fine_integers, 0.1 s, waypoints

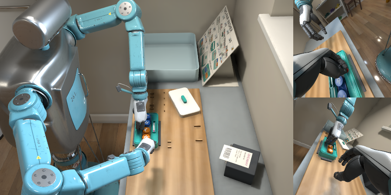R 431 -213 130, 0 25 -97, 41 88 22, 33, tips 15 23 125, 24 71 125, 6 71 125. L 386 -13 87, -9 20 -98, -23 95 22, 0, tips 15 -44 123, 24 -55 125, 6 -54 124. Base. Camera 513 -891 1067, -7 73 -68, 100 5 -5
43105,-21305,13012,-6507,-29956,-3744,3349,1519,2254,12460,2398,7132,12506,612,7074,12508,38632,-1330,8652,3714,-30353,-3249,0,1539,-4437,12299,2354,-5543,12476,600,-5381,12445,0,0,0

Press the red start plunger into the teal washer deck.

43068,-21282,13034,-6540,-29965,-3774,3354,1541,2284,12457,2392,7113,12502,619,7031,12510,38663,-1413,8657,3684,-30171,-3906,31,1610,-4704,12217,2316,-5384,12423,594,-5197,12371,-4,5,1
